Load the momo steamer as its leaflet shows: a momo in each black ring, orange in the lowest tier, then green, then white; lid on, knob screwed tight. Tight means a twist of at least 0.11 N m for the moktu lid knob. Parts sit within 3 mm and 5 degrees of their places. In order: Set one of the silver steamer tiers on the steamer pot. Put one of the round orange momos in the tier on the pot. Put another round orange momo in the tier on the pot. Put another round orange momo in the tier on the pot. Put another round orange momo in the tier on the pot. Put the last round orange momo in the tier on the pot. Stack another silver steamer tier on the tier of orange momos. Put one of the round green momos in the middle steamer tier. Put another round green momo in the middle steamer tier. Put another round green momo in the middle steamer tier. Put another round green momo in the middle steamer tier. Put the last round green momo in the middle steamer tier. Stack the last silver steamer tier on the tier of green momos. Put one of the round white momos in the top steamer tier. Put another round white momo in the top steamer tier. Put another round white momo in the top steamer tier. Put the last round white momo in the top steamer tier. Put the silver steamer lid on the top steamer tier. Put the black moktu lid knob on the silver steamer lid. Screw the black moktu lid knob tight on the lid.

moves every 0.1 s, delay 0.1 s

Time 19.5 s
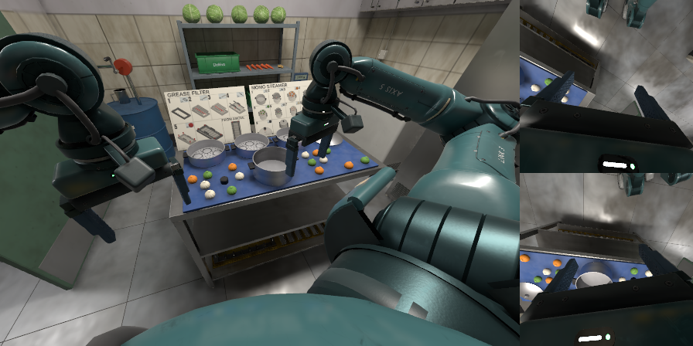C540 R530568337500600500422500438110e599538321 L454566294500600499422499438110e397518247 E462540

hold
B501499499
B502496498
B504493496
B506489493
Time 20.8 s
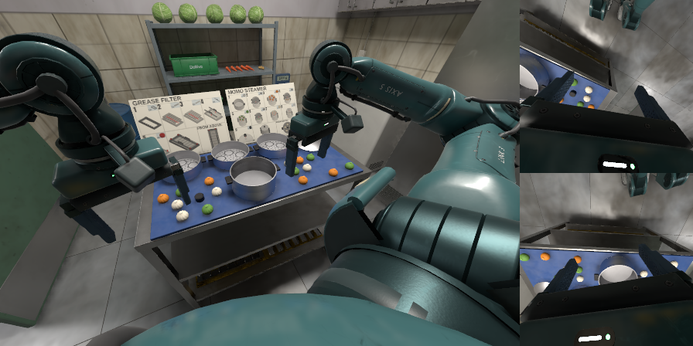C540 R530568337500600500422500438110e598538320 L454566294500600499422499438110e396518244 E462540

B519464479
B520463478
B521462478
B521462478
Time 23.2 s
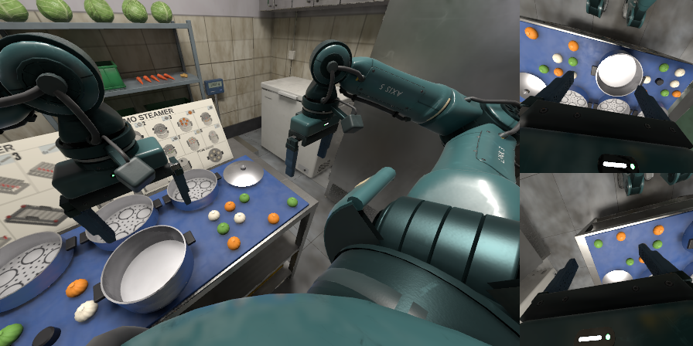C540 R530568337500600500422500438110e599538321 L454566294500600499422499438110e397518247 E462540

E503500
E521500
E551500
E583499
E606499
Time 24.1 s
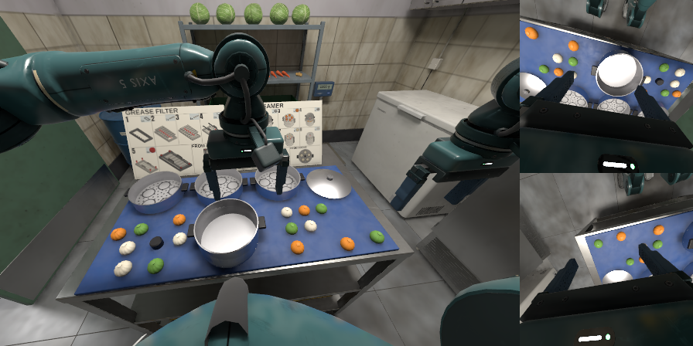C540 R585568302500600500400500492110e634538251 L498566309499600499400499492110e424518301 E495540

hold
hold
hold
hold
hold
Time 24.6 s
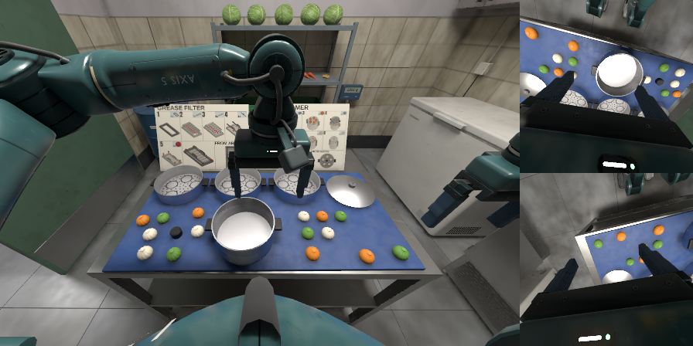C540 R590568295500600500400500500110e635538240 L505566309499600500400499500110e430518307 E500540

R499500501500501500500 L499499501
R497501504500505500500 L494497507500498500500
R493506508500510500460 L488496516500496500500
R489521513500515500460e499493510 L480504527500493500500
R486537516500519500460e499498514 L474514535500491500460
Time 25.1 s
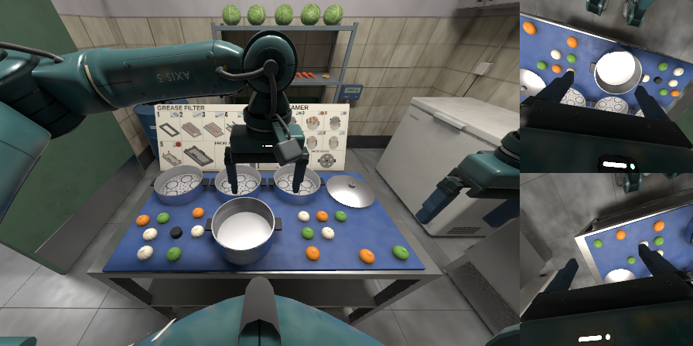C540 R589569297500600500400500508105e635535242 L502565313499600500400499497110e428518307 E500540

R485546517500521500460e497499519 L472519539500490500460
R486548517500521500500e497498520 L471521539500490500460
R487548516501519501500e495500522 L471522539501490500460
R487548514501518501500e495502522 L471523539501490500462
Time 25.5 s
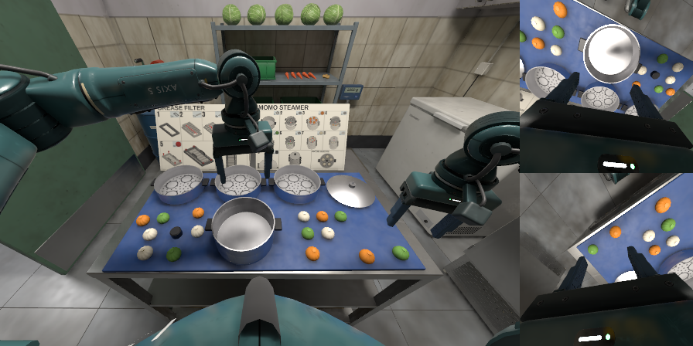C540 R583587305501600499407501537069e633534250 L490572329500600499402499483088e419524306 E500540

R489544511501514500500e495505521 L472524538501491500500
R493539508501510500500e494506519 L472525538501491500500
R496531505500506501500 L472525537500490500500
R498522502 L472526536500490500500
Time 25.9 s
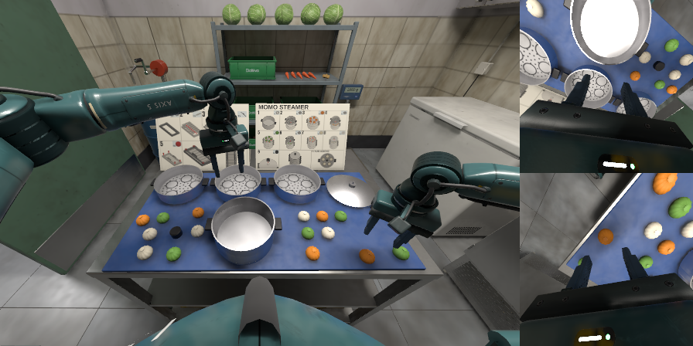C540 R578607310500600500418501557056e631535259 L478583346500600500405500468052e415530305 E500540

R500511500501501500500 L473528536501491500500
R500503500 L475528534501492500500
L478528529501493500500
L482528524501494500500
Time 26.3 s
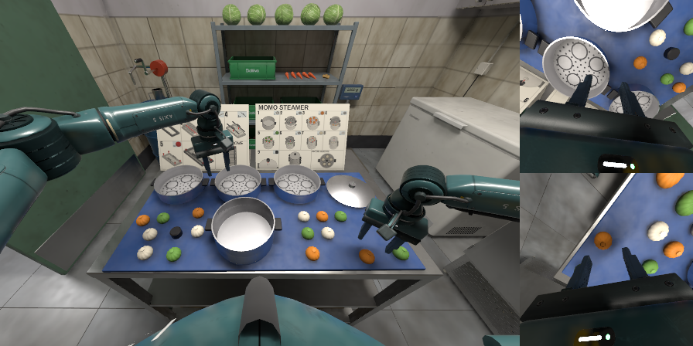C540 R578613311500600500419500559056e630536261 L466595362500600499411500455050e415537307 E500540

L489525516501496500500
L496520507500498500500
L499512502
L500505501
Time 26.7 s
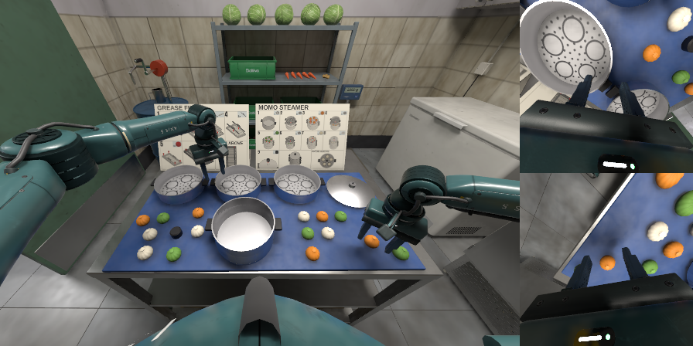C540 R578613310500600500419500559056e630536261 L460606369500600499414500449050e418543308 E500540

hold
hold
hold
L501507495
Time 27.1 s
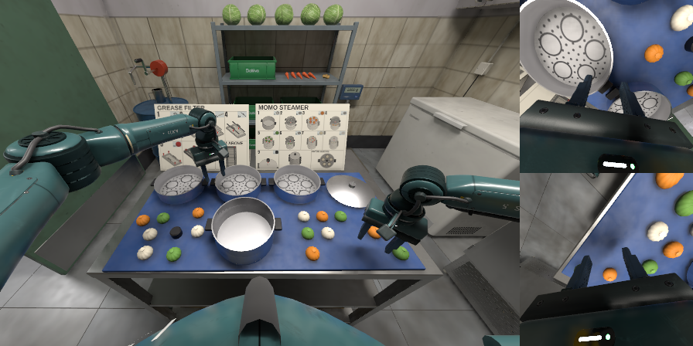C540 R578613311500600500419500559056e630536261 L460608370500600500414500449050e418544308 E500540

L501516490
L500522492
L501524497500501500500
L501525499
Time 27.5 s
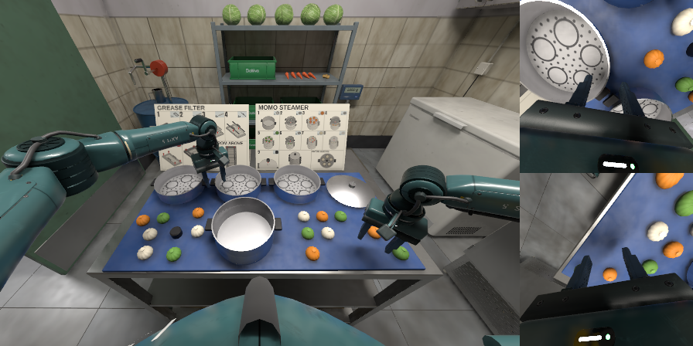C540 R578613311500600500419500559056e630536261 L460613367500600500414500449050e416547307 E500540

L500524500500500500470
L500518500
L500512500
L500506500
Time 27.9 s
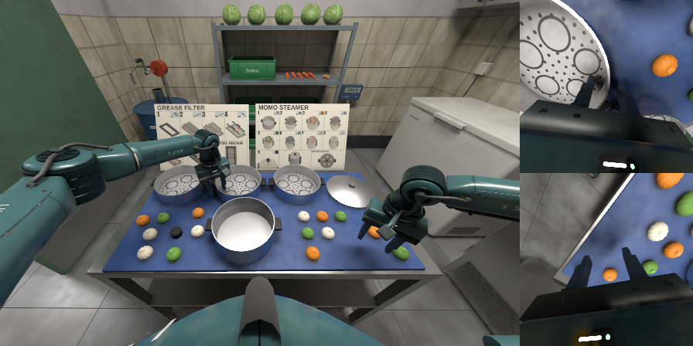C540 R578613310500600500419500559056e630536261 L460623366500600500414500450036e418551307 E500540

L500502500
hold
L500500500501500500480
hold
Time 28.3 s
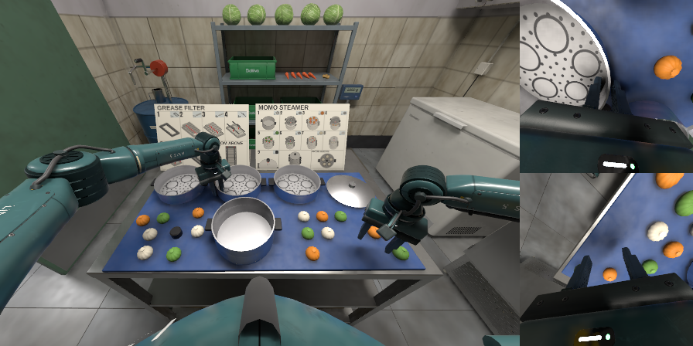C540 R578613311500600500419500559056e630536261 L460625366500600500414500450020e418552307 E500540

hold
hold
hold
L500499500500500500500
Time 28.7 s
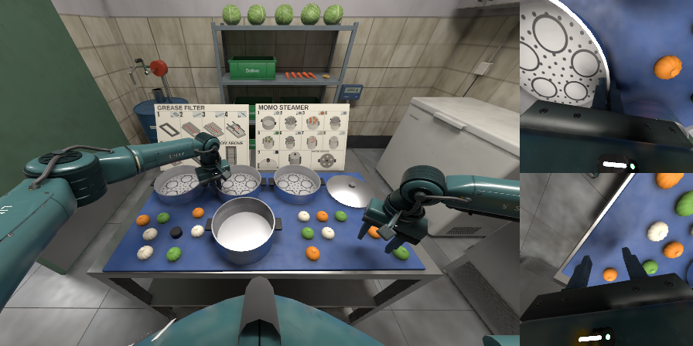C540 R578613310500600500419500559056e630536261 L460625366500600500414500450004e418552307 E500540

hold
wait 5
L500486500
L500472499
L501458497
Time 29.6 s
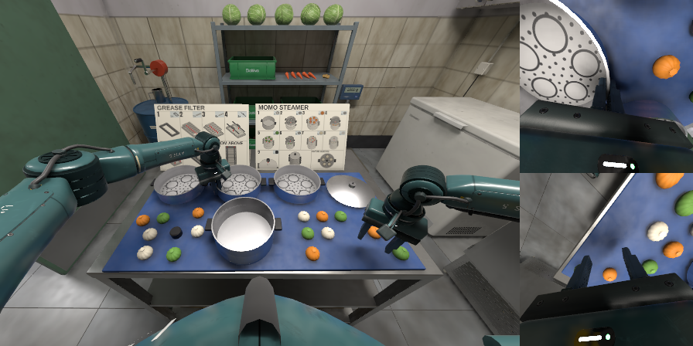C540 R578613310500600500419500559056e630536261 L460623366499600500414499450004e418551307 E500540

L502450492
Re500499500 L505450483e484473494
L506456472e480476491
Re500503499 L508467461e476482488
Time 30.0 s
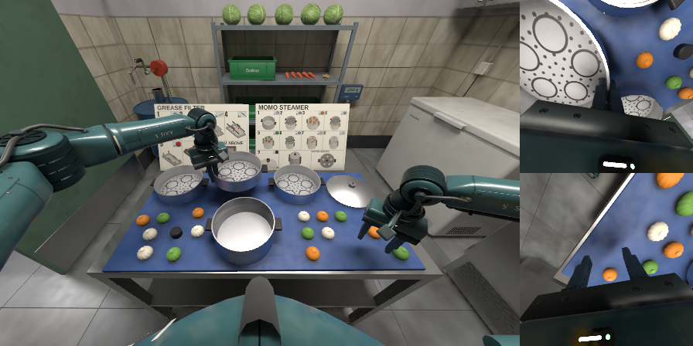C540 R578613310500600500419500559056e630536261 L461603362499600500414499450004e413541305 E500540

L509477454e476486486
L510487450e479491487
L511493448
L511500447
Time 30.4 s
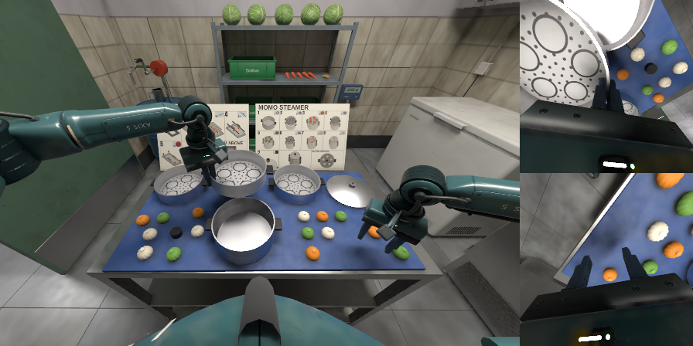C540 R577613310500600500419500559056e630537261 L465593343499600501414499450004e403534300 E500540

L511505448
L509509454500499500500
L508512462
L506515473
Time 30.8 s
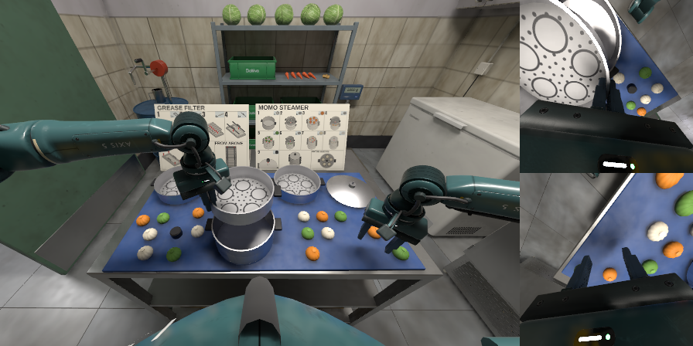C540 R578613311500600500419500559056e630537261 L469594321498600501414499449004e398534297 E500540

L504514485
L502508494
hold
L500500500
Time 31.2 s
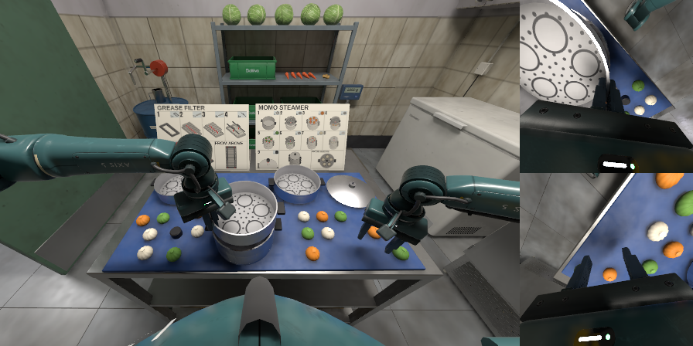C540 R578613310500600500419500559056e631537261 L470600313498600500414498449004e398537297 E500540

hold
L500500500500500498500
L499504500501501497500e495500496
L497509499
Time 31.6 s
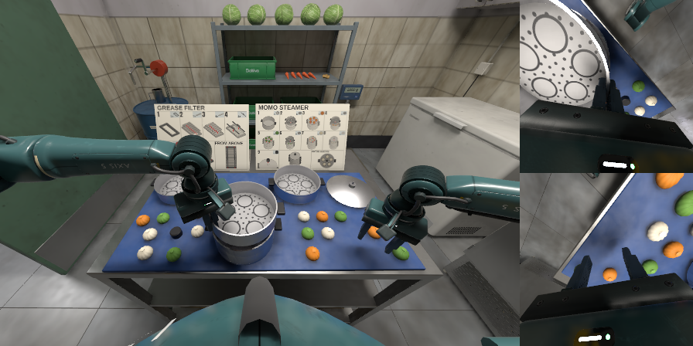C540 R577613310500600500419500559056e630537261 L470600313499600500414499449004e398538297 E500540

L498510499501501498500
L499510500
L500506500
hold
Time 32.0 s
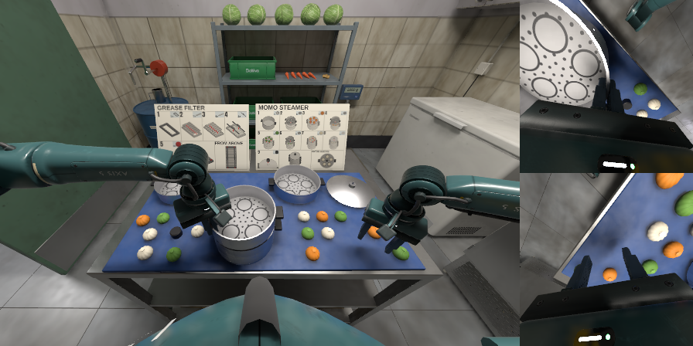C540 R578613310500600500419500559056e630537261 L469605312500600500413501450004e396539296 E500540

hold
R506497506
R513495514 L501500501
R521499522 L501501501
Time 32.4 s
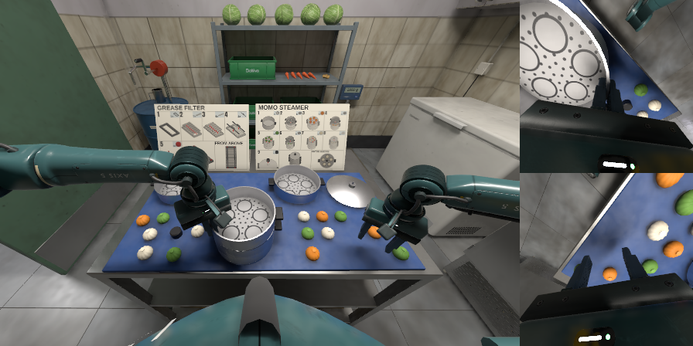C540 R578613312500600500419500559056e631537261 L469606312500600500413501450004e396540296 E500540

R526506527 L500502500
R525515526
R521523522 L500502500500500500520
R513526514
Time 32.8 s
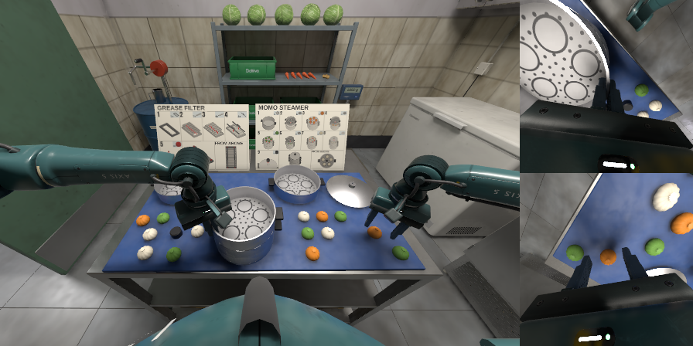C540 R588615322499600500419500559056e630537263 L469606313501600501413501450004e396540296 E500540

R505525506500500499492
R502519501
R500512500
R500506500
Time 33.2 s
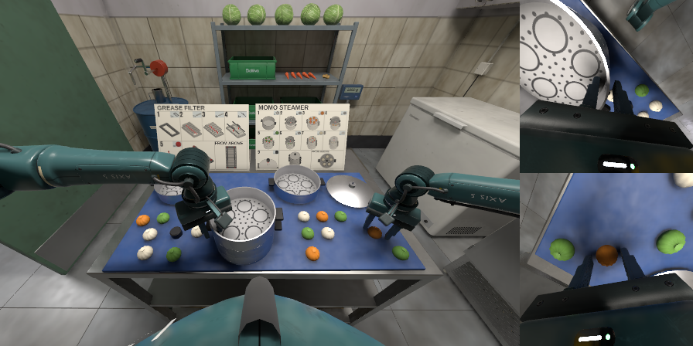C540 R592626326500600499419500559048e628540268 L469606313500600501413501450024e397540296 E500540

hold
hold
R500500500500500500486
hold
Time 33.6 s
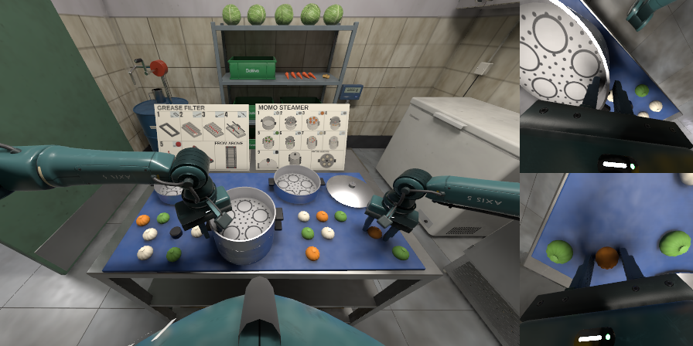C540 R592627326500600500419500559048e628540268 L469606313501600501413501450024e397540296 E500540

hold
hold
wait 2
R500500499500500500496
hold
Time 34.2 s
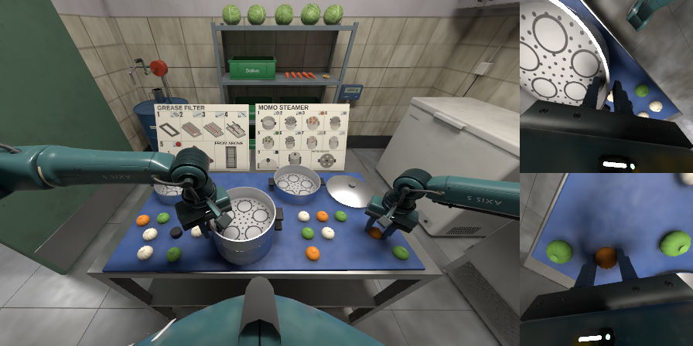C540 R592627326500600500419500559037e628540268 L469606313500600501413501450024e397540296 E500540

R500500500
hold
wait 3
R496488500e500493499 L500488500
R490476501500502500500 L497475501500499500500
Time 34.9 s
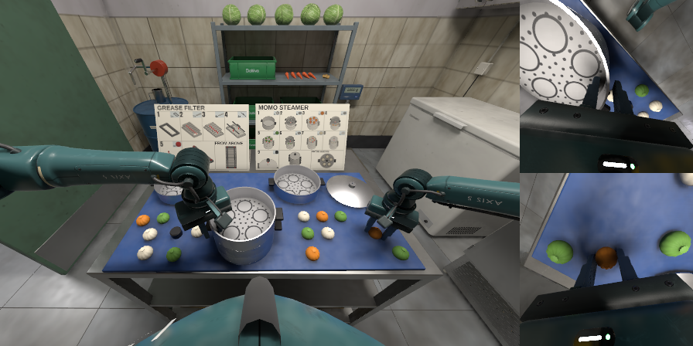C540 R592627326500600500419500559037e628540268 L469606313500600501413501450024e397540296 E500540

R479467502500504500500 L485467505500498500500
R468465501500506500500 L472468509499496500500
R461464501500507500500 L460481514499494500500
R458465502500508501500 L452495516500493500532
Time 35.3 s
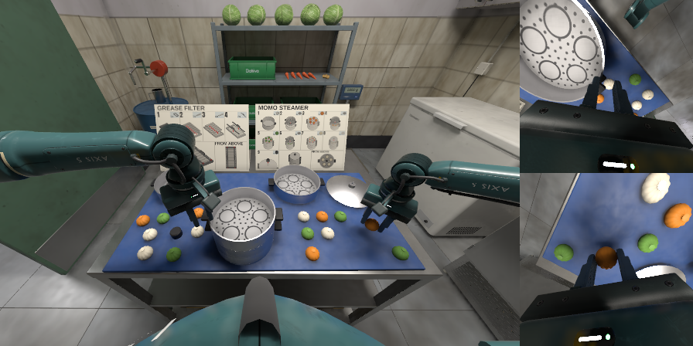C540 R581612326500600500424500565037e626534272 L461593316501600500416501446024e388535288 E500540

R457468502500508501500e484481521 L449505517500493500500
R456469502500509500500e481480524 L449511517500492501500e479505472
R456470501499509500500e479483524 L451515516500492501500e483504476
R455472501500508501500e476483524 L452516517500493501500
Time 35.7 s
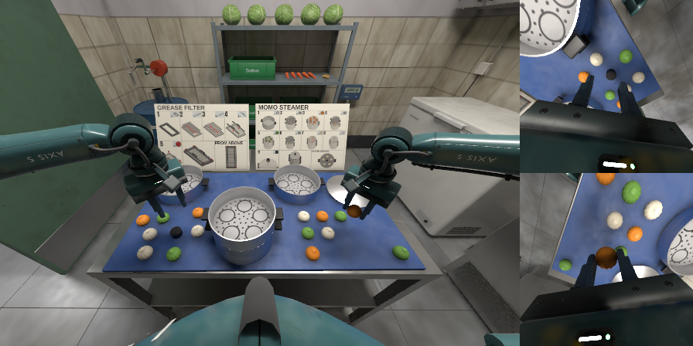C540 R564599327500600500432500573037e620528279 L441595322501600500422500438048e380536279 E500540

R454473502500509501500e472481524 L452518517500493501500
R453474502500509500500 L452520516500493500500
R452476502500509500500 L454523515501493500500
R451477502500509501500 L457525515501494501500
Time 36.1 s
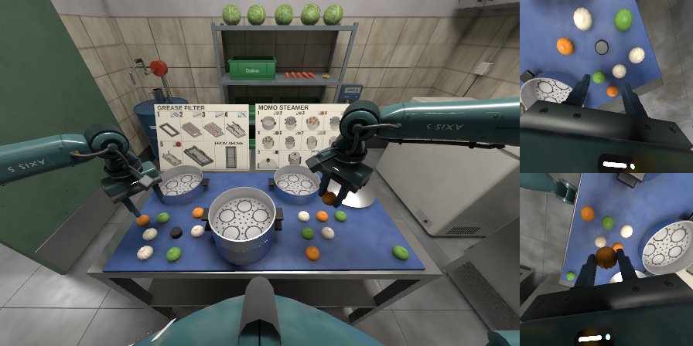C540 R544587327500600500442500582037e608520290 L420603330501600500429500429056e375540270 E500540

R451480502500509501500 L463526513500495501500
R450485502500510500500e458486518 L470526510500496501500
R448492501500510500500e455489517 L482524506500497500500
R449502501500510501500e455495516 L493519502
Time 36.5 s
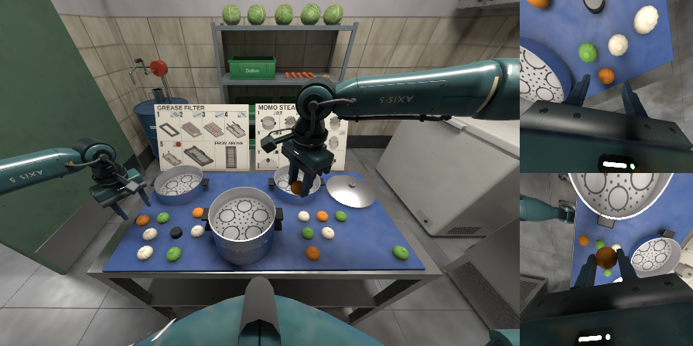C540 R519578328501600500457501590037e585512301 L402615336500600500436500424056e374544269 E500540

R458521501500508501500e462506515 L498510501
R470537501501506500500 L500503501
R483542500 L501500500
R493541500500501501500
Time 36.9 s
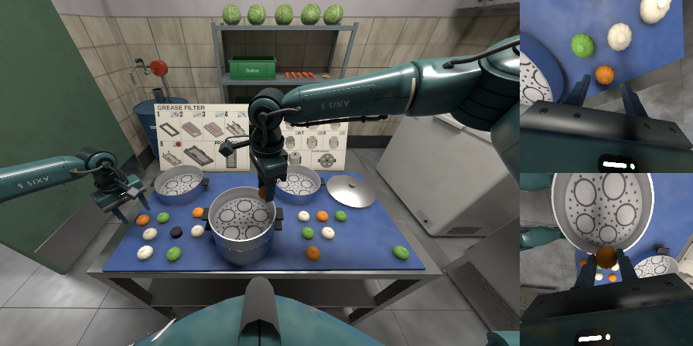C540 R502588328501600500467500595037e571517307 L401619336500600500436500423056e374545269 E500540

R498534500
R500525500
R500513500
R500505500
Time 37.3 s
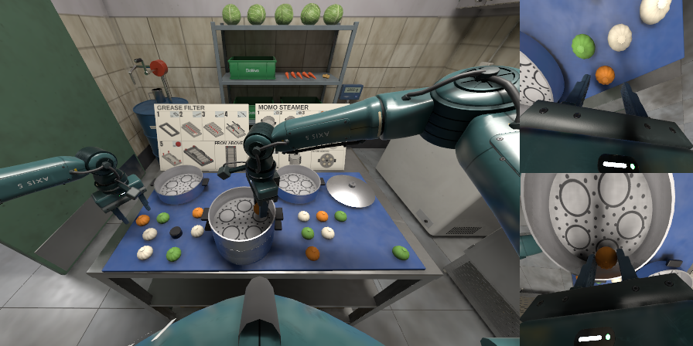C540 R501601328500600499468500595037e570523309 L402619336500600500436500423056e374545269 E500540

hold
hold
hold
R501504501 L502511501
